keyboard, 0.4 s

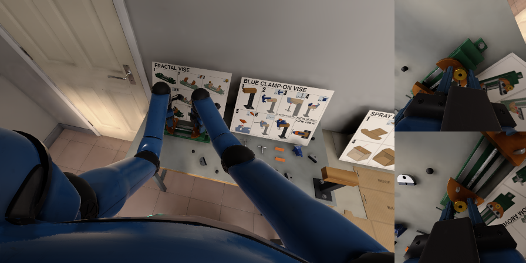R 13 736 496, 0 100 0, -53 0 85, 35. L -153 735 534, 0 100 0, -42 0 91, 36. Base. Camera 1716, 0 84 54, 100 0 0

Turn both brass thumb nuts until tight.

R> e3 x35 L> e3 x36
